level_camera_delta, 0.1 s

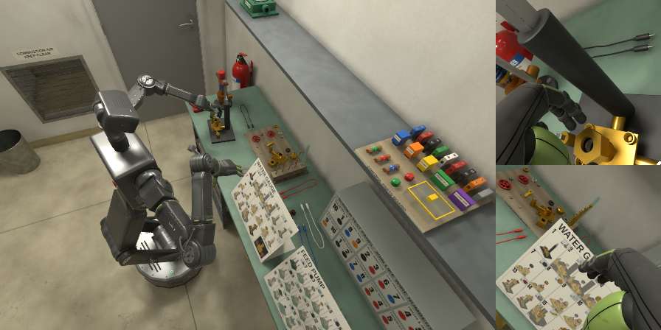R -57 909 615, 0 100 -1, 78 1 62, 96, tips 15 -12 123, 21 106 124, 4 106 125, -13 107 122, -28 104 102. L -159 1171 1256, -1 100 0, -57 0 -82, 46, tips 16 -16 125, 23 -77 125, 6 -77 125, -10 -41 64, -22 -39 57. Base. Camera 2114, 3 80 60, 100 -4 0

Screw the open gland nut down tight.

R500500500t500500500 L500490500500500500501t500500500i500500500m500500500r500500502l500500502 B500500500
